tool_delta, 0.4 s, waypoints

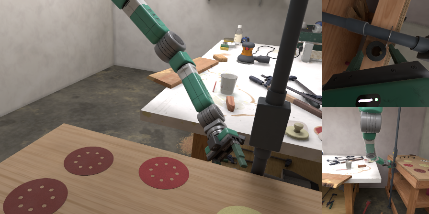R 226 477 617, 15 29 -95, 46 -87 -19, 74. Base. Camera 1325, 2 42 91, 100 -5 0

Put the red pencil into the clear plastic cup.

R526553344533483532500 B500500500
